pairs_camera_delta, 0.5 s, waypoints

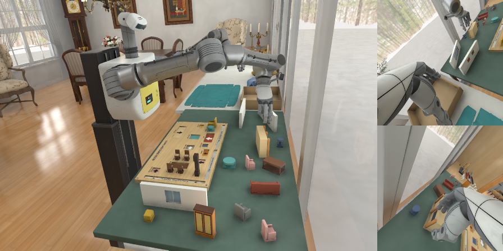R 353 -36 1160, 6 91 42, -18 42 -89, 51, tips 13 17 134, 25 84 135, 7 84 135, -11 43 71. L 285 -369 1648, 8 91 41, -71 -24 66, 104, tips 9 10 133, 25 -112 135, 7 -113 135, -11 -113 131. Base. Camera 596, -8 -91 -41

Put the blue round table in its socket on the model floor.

R: position x=+59 y=+70 z=-16 rotation rx=-2.0 ry=-19.9 rz=-9.7 thumb thumb_x=+0 thumb_y=+0 thumb_z=+0 index index_x=+0 index_y=+0 index_z=+0 middle middle_x=+0 middle_y=+0 middle_z=+0 ring ring_x=+0 ring_y=+0 ring_z=+0 | L: position x=+0 y=+0 z=+0 thumb thumb_x=+0 thumb_y=+0 thumb_z=+0 | base forward=+0 left=+0 turn_left=+0.0
